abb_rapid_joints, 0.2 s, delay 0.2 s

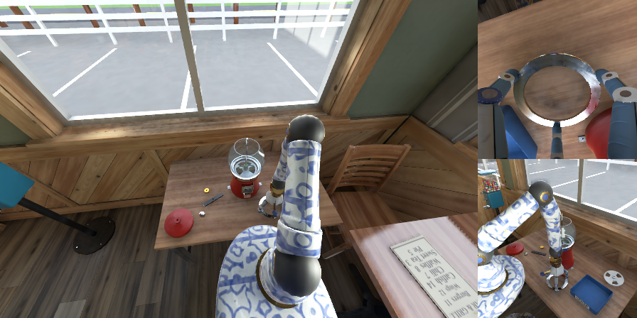R joints 16 51 1 126 -1 3 -60, 388 -87 32, 0 1 -100, 71 71 1, 129, tips 0 -73 148, 63 35 147, -63 35 147. Torso joints 581. Base. Head -7 49. Camera 18 141 882, 66 -8 -75, -12 -99 0
MoveAbsJ [15.9,51.0,0.7,125.7,-0.6,3.4,-59.8], vmax, fine, tool0;
g_MoveTo 129.2;
Set_thumb [0.0,-73.4,147.8];
Set_index [62.8,35.3,147.2];
Set_middle [-63.3,35.2,147.5];
Set_torso [580.5];
Set_base [0.0,0.0,0.0];
Set_head [-7.0,48.6];

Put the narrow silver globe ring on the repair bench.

MoveAbsJ [15.9,52.5,0.7,125.2,-0.7,2.2,-59.7], vmax, fine, tool0;
g_MoveTo 114.3;
Set_thumb [-2.0,-63.3,149.8];
Set_index [51.4,29.7,149.2];
Set_middle [-46.5,24.3,150.4];
Set_base [0.0,-0.1,0.0];
